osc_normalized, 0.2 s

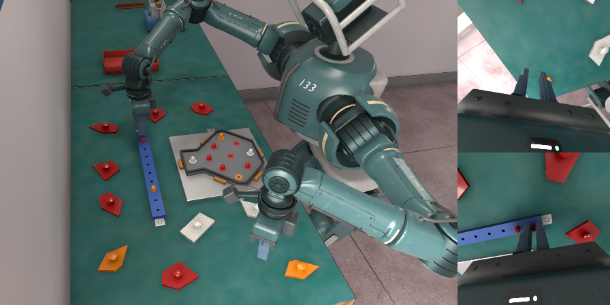R 517 -149 35, -1 0 -100, 1 -100 0, 10. L 329 386 110, 0 0 -100, -64 -77 0, 22. Base. Camera 588 813 762, -27 -72 -64, -96 28 8

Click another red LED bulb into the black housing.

[-0.067, 0.045, 0.143, 0.000, 0.000, 0.000, 1.00, 0.000, 0.000, 0.000, 0.000, 0.000, 0.000, 0.60, 0.000, 0.000, 0.000]
